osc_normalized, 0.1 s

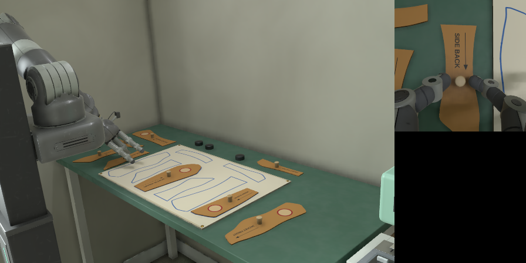R 419 415 29, 51 1 -86, 9 -99 5, 27, tips 0 -27 176, 30 122 159, 0 23 178, -30 123 158. Base. Camera -289 -1217 660, 53 79 -31, 81 -58 -8

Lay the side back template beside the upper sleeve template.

[0.001, 0.000, -0.008, 0.000, 0.000, 0.000, 0.76, 0.000, 0.022, 0.002, 0.000, 0.006, -0.003, 0.000, 0.000, 0.000, 0.000, 0.005, -0.006, 0.000, 0.000, 0.000]
